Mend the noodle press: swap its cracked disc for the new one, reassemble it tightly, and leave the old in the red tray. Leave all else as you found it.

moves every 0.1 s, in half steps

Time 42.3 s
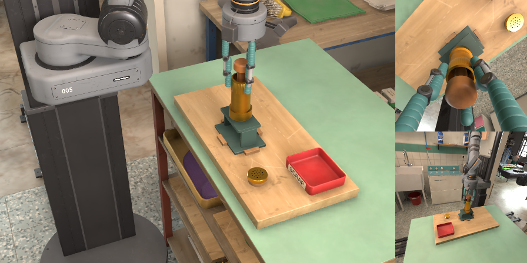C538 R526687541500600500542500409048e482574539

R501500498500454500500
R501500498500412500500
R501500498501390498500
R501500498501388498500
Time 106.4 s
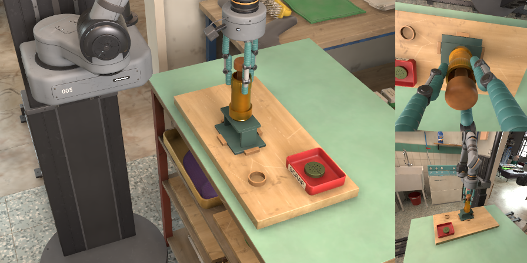C538 R526686541500600500409500541048e480578530

R500502500499612502500
R500502500499612502500
R500502500499612502500
R500502500499612502500
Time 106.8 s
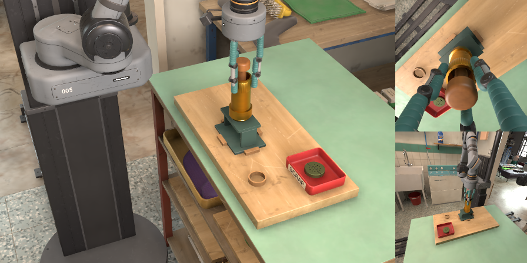C538 R526686541501600501468500595048e480577530

R500502500499614502500
R500502500499612502500
R500502500499612502500
R500502500498614503500
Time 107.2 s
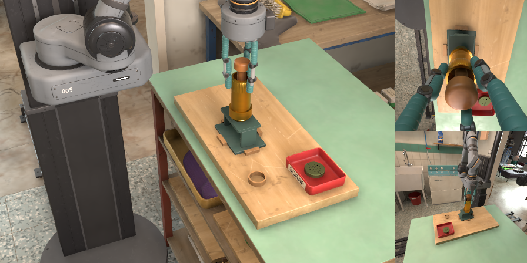C538 R526687541501600501549499587048e480576531

R500502500498614503500
R500502500499612502500
R500502500499612502500
R500502500499612502500
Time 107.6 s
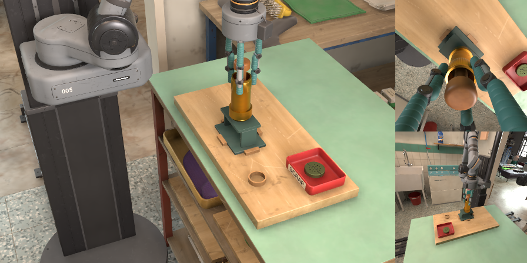C538 R526687541501600500597499523048e480576533

R500502500499612502500
R500502500499612502500
R500502500499614502500e505496518
R500502500499614502500
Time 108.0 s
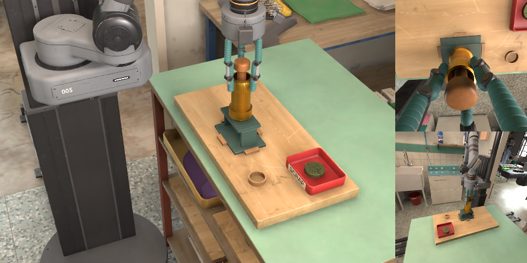C538 R526687541501600500582499443048e481575535

R500502500499594502500
R500500500499552502500
hold
hold
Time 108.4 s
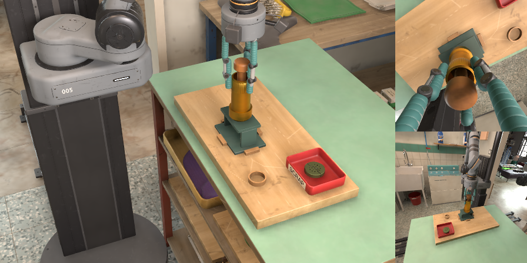C538 R526687541501600500559499419048e481574536

R500500500501500503510
R500500500501500503509
R500500500499500502500
hold
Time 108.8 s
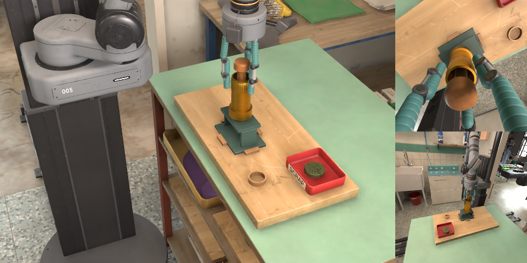C538 R526687541500600500558500419057e481575536

R500500500500496500500
R500500500500462500500
R500500500500420500500
R500500500500394500500
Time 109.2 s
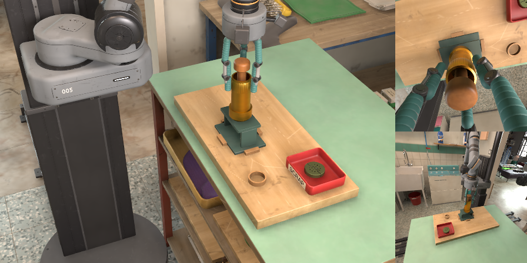C538 R526687541500600500585500447057e481575536

R500500500502388501500
R500500500502388501500
R500500500503388499500
R498500499503388499500
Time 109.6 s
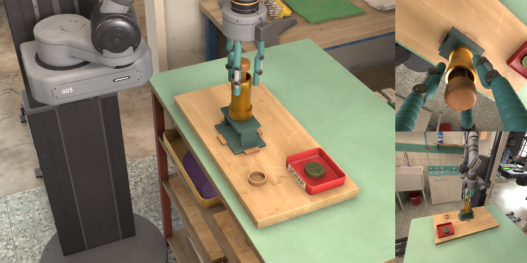C538 R526687541500600500596500527057e481575534

R500500500501388498500
R500500500500388500500
R500500500500388500500
R500500500502388501500
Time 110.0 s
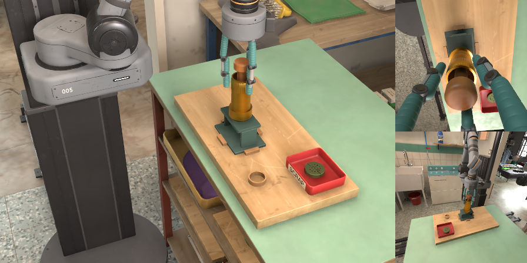C538 R526687541500600500544500590057e480576532

R500500500502388501500
R501500498502388501500
R500500500502386501500
R500502500500386500500
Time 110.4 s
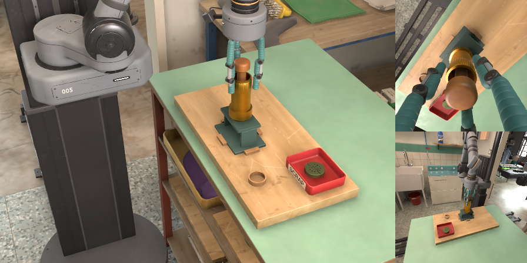C538 R526687541500600500463500593057e480577531

R500500500501386498500
R500500500503388499500
R500500500502388501500
R500500500500388500500
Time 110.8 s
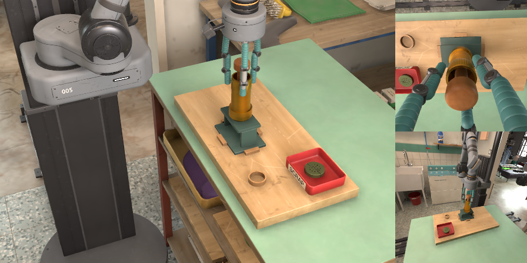C538 R526687541500600500406500535057e480577530

R500500500500388500500
R500500500500388500500
R500500500502390501500
R500500500502424501500
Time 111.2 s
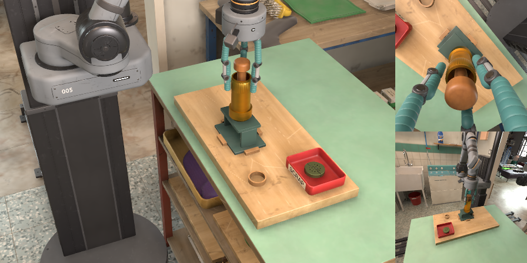C538 R526687541500600500409500458057e480578529

R500500500500468500500
R500500500
hold
R500500500500502500460
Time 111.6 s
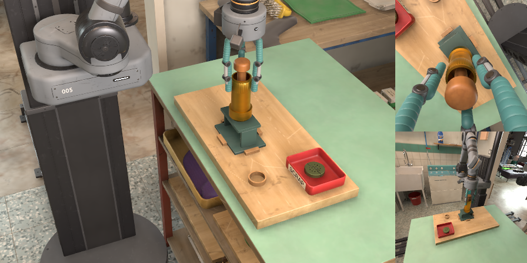C538 R526687541500600500412500452057e480578529

R500500500500502500460
R500500500500500500460
R500500500500500500460
R500500500500500500460
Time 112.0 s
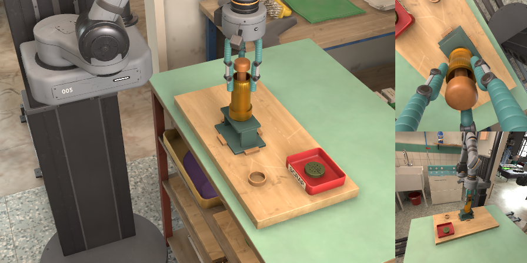C538 R526687541500600500412500452048e480578529

R500500500500500500460
R500500500500500500460
hold
R500500500500504500500
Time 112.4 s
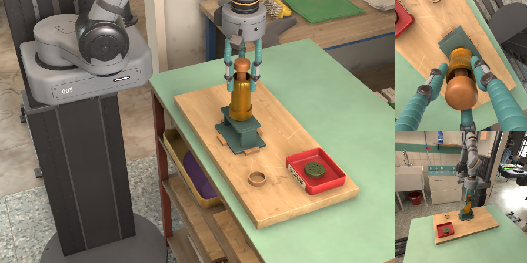C538 R526687541500600500412500452048e480578529

R500500500500536500500
R500500500500576500500
R500502500500600500500
R500502500500606500500
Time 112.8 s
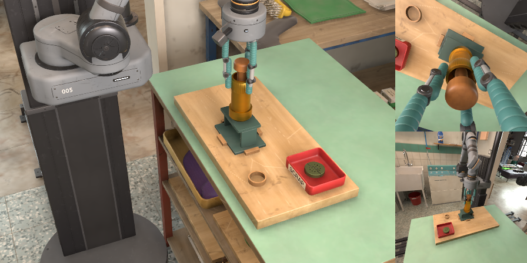C538 R526687541500600500400500507048e480578530

R500502500500606500500
R500502500499606502500
R500502500499606502500
R500502500499606502500
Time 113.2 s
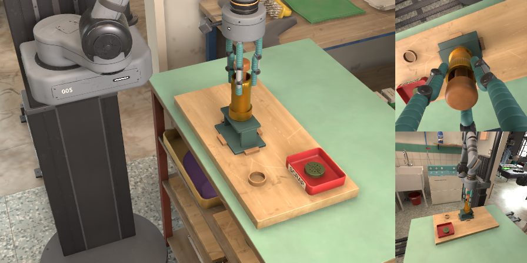C538 R526687541501600500434500575048e480577530

R500502500499604502500
R500502500499606502500
R500502500499606502500
R500502500499606502500
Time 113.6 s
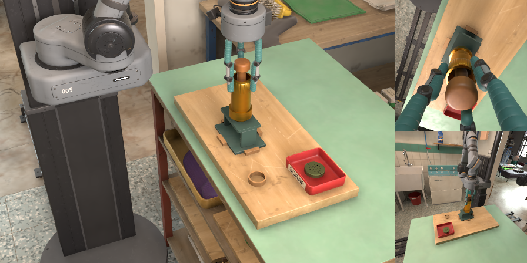C538 R526687541501600500507500600048e480577531

R500502500499606502500
R500502500499606502500
R500502500499606502500
R500502500501604503500
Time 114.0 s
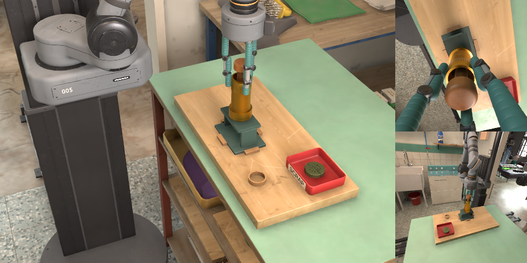C538 R526687541501600500575500566048e480576532

R500502500501606503500
R500502500499606502500
R500502500500590500500
R500500500500570500500
